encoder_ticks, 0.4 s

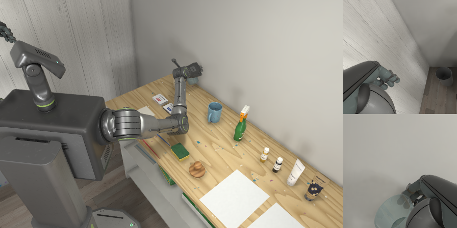R joints 40 27 75 -2 -57 74, 900 -453 1031, 65 18 -74, 53 -81 26, 70, tips 18 11 148, 24 97 149, 4 99 149, -15 97 145, -33 95 130. L joints 23 135 124 119 -54 37, 445 406 1392, 0 0 -100, -100 0 0, 114, tips 18 13 147, 25 -124 148, 5 -124 149, -15 -125 145, -33 -123 122. Torso joints 789. Camera -589 -519 2015, 73 9 -68, 13 -99 1
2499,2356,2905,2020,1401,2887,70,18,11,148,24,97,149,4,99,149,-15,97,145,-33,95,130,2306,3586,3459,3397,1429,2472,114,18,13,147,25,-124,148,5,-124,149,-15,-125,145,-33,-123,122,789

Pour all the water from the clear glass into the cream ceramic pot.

2548,2303,2875,1884,1324,2774,55,19,40,144,25,83,148,5,90,148,-14,93,144,-33,96,130,2308,3585,3460,3396,1427,2473,114,18,13,147,25,-124,148,5,-124,149,-15,-125,145,-33,-123,122,789
